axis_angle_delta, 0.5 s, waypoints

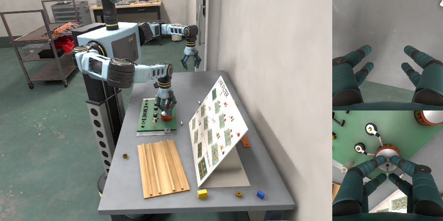R 347 -22 73, 0 0 -100, 37 93 0, 8, tips 19 -11 131, 19 13 131, -19 9 129, -19 -10 129. L 299 401 150, 0 0 -100, -69 -73 0, 56, tips 18 36 131, 19 -36 131, -19 -36 131, -19 35 131. Base. Camera 882 -922 713, -44 73 -53, 87 48 -6

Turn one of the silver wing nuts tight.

right position: -0.6 0.2 0.8; rotation: -0.37 -0.93 0.00 18.7; gripper: 3.4; thumb: 0.0 -1.4 0.0; index: 0.0 1.2 0.0; middle: 0.0 1.5 0.1; ring: 0.0 -1.4 0.1
left position: 0.0 0.0 0.0; gripper: 5.6; thumb: 0.0 0.0 0.0; index: 0.0 -0.1 0.0; middle: 0.0 0.0 0.0; ring: 0.0 0.0 0.0
base: 0.0 0.0 0.0
